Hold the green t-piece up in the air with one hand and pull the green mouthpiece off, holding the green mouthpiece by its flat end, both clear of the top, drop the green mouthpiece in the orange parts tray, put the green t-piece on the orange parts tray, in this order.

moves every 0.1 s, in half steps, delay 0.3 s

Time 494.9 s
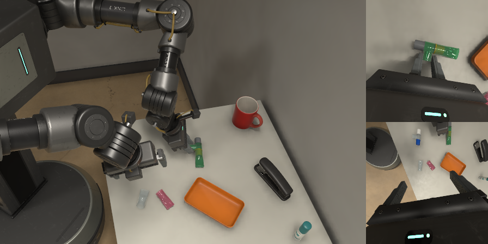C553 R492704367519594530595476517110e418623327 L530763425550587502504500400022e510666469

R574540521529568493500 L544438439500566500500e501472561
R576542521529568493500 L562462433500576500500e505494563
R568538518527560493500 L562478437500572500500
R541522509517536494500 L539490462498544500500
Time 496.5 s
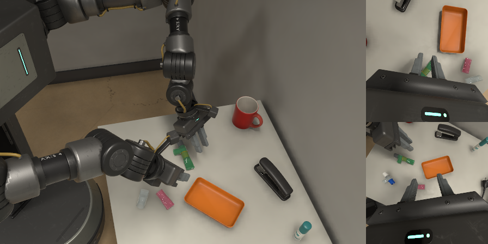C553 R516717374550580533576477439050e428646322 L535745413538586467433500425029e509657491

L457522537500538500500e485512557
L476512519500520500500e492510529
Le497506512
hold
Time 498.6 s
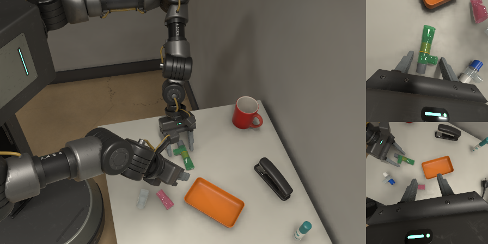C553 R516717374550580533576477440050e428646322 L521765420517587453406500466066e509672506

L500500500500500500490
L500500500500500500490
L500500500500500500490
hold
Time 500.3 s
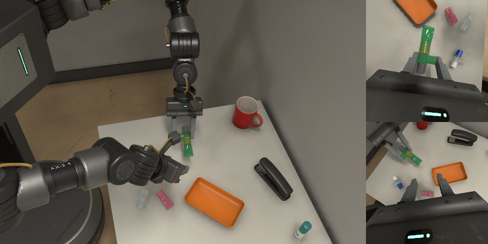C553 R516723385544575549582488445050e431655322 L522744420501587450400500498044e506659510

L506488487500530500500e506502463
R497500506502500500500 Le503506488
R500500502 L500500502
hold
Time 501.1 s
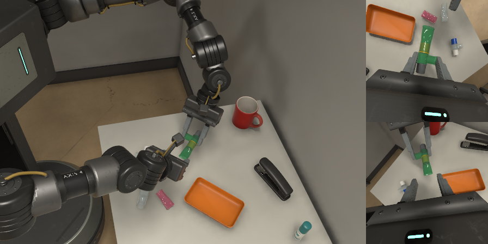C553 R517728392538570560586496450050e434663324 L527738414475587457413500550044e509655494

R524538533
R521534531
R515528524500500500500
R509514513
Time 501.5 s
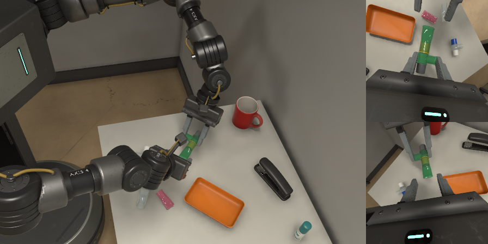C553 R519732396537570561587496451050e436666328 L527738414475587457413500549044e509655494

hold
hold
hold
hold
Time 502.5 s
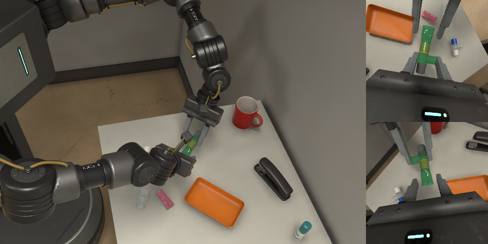C553 R523738401537570561587496451039e440670334 L527738414475587457413500549044e509655494

R500500500
hold
hold
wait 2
R497498494
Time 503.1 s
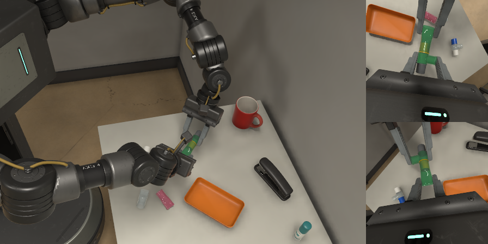C553 R523738401537570561587496451027e440670334 L527738414475587457413500549044e509655494

R493498489
R490500483
R488500478
R485500472
R480502465
R477502457
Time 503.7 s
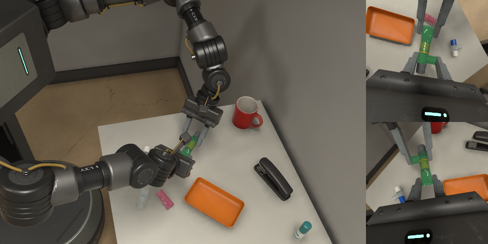C553 R522738400537570561587496451027e439670333 L526738413474586456414500550044e509655494

R479500459
R486498478
hold
hold
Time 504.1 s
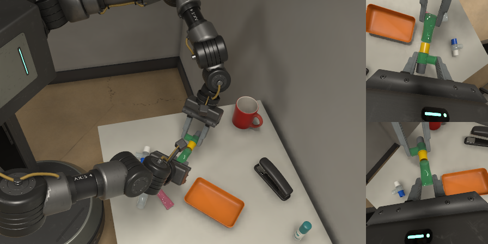C553 R519738393537570561587496451027e437670328 L527738414475587457413500549044e509655494

hold
hold
R506500497500512500500
R515502494500524500500
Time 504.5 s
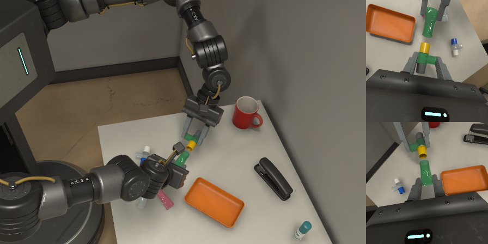C553 R518738392537571561587496451027e435669325 L527738414475587457413500549044e509655494

R523506491502538500500
R530508487502550500500
R532508484502556500500
R534506484502558500500
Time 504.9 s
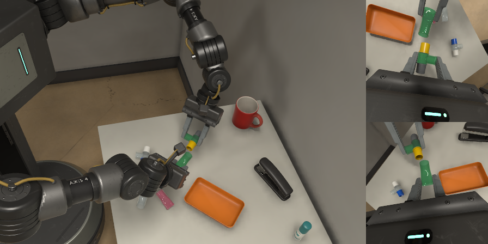C553 R520738391543570556582496443027e435670325 L527738414475587457413500549044e509655494

R532508484502558502500
R532508486500558500500
R530508483500558500500
R530510483500558500500 L500500500
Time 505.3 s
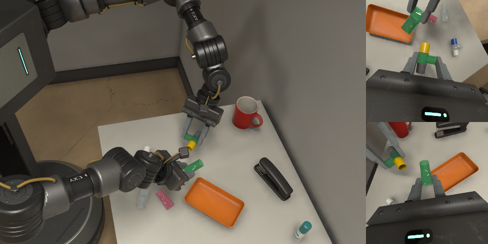C553 R526740388561570538555498416027e436672325 L527738414475587457413500549044e509655494

R528510481502558500500
R526518483502556502500e530512570
R522538484500550502500
R516558488500538500500
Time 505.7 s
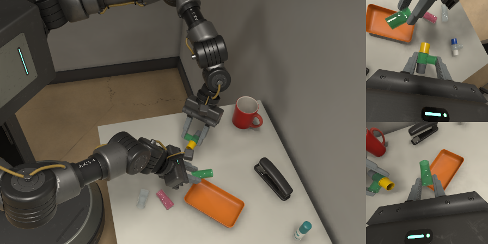C553 R532742385570570512518499402027e439674333 L527738414475587457413500549044e509655494

R509568493500522500500
R502560496
R500550498
R498544500500500500500
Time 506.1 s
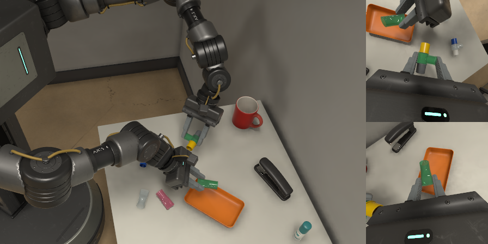C553 R537750382570571491487500401027e444680346 L527738414475587457413500549044e509655494

R498526500
R500510502
R500500500
hold
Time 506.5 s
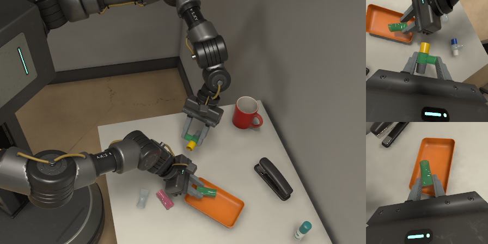C553 R537760382570571490485500401027e444687350 L527738414475587457413500549044e509655494

hold
R500500500500500500514
hold
hold
hold
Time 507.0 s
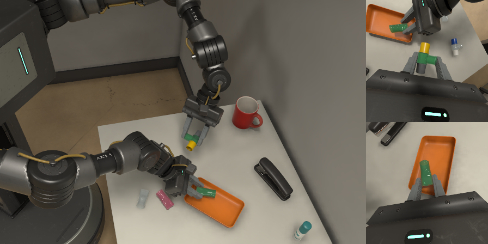C553 R537760382570571490485500401027e444688350 L527738414475587457413500549044e509655494

hold
hold
R498480500 L510504481500482500500
R496458500 L523508458500462500500
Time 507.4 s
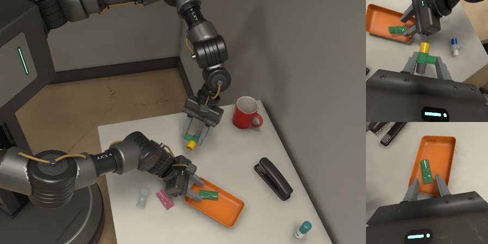C553 R537761382570571490485500401041e444688350 L527738414475587457413500549044e509655494

R485434492 L540512432500440500500
R465426486 L550512417500424498500
R443430475 L555514410500416498500
R423444469 L555514410498414498500
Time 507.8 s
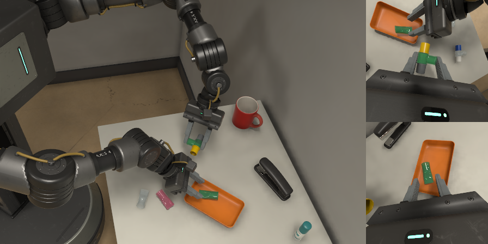C553 R536755382570571490486500401041e444686349 L530739409482587453406499535044e509657493

R413456466 L555514412498414498500
R409460465e468460432 L555514414498412498500
R409462465 L554514416500412498500e481518371
R411464465 L554520420500416498500e469520357
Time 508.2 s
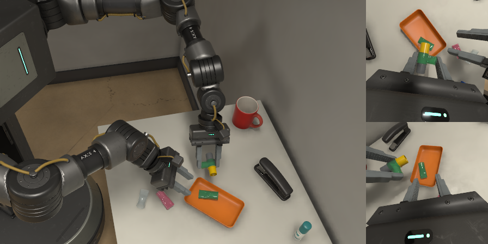C553 R524742377570570490486500401041e441677337 L541742392510587451402499479044e511663482

R427470471 L547536427500424498500
R446480478 L537558442500438498500
R471490489 L522568466500460498500
L512566487500482498500
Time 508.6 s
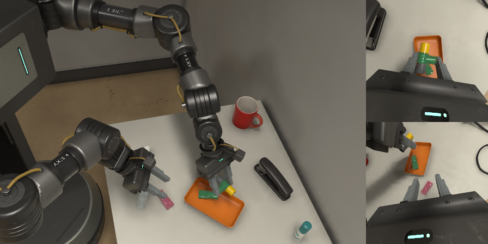C553 R507735370570570490486500401041e435669324 L552746375535587464430499429044e508667459

L504558500
L502546502
L500528502
hold
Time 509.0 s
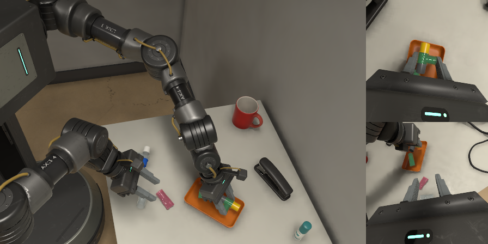C553 R502733368570571490486500401041e432666320 L556757369542587474448499414044e501677440

hold
hold
L500500500
hold
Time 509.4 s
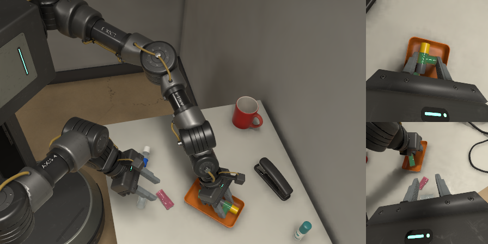C553 R502733368570571490486500401041e432666320 L556764369543587474448500414044e500682439

hold
L498498500500500500510
L500498500500500500509
hold
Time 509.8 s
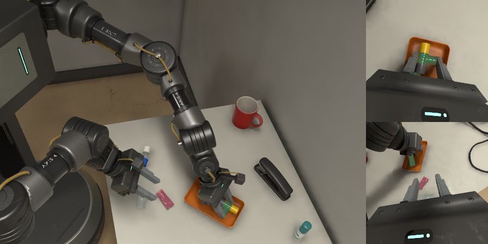C553 R502733368570571490486500401041e432666320 L557764369543587474448500414044e500682439

L500500500
hold
hold
hold
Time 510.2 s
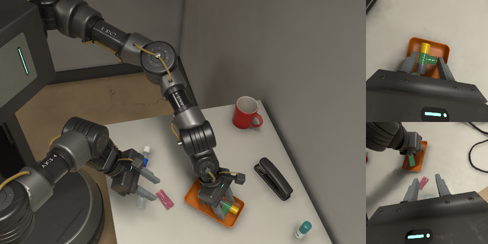C553 R502733368570571490486500401041e432666320 L557763369543587474448500414053e500682439

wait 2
L500478500
L500454502
L496426504
L489410507
L480400512
L474402517
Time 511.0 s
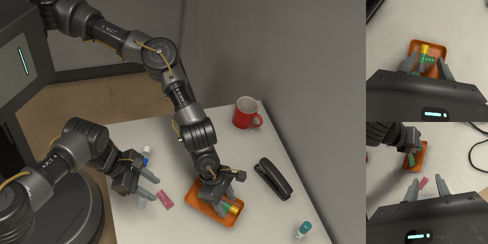C553 R502733368570571490486500401041e432666320 L557760369543587474448500414053e501679440

L474418517
L478440516
L487468509
hold
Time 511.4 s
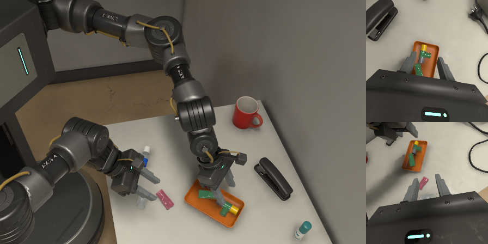C553 R502733368570571490486500401041e432666320 L552739372543586474448500414053e503667446

hold
hold
L498500500
hold
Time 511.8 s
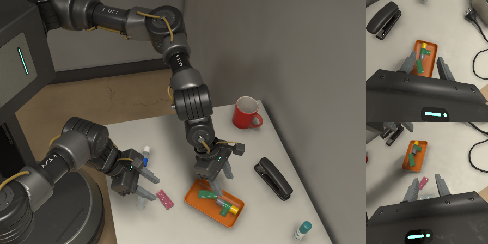C553 R502733368570571490486500401041e432666320 L550733373543586474448500414053e504661449

hold
hold
hold
hold
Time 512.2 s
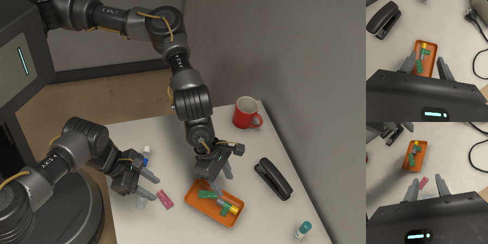C553 R502733368570571490486500401041e432666320 L550733373543587474448500414053e504661449

hold
hold
hold
hold
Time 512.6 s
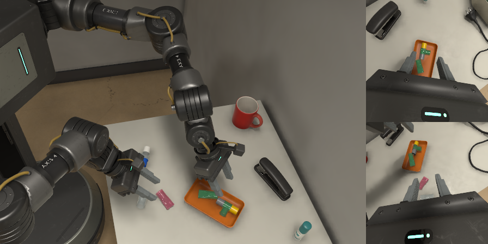C553 R502733368570571490486500401041e432666320 L550733373543587474448500414053e504661449

hold
hold
hold
hold
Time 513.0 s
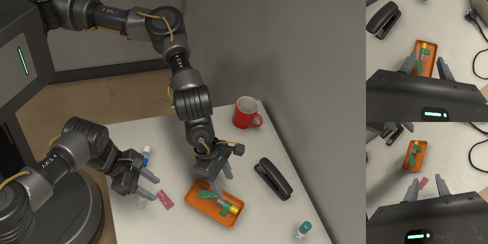C553 R502733368570571490486500401041e432666320 L550733373543587474448500414053e504661449

done
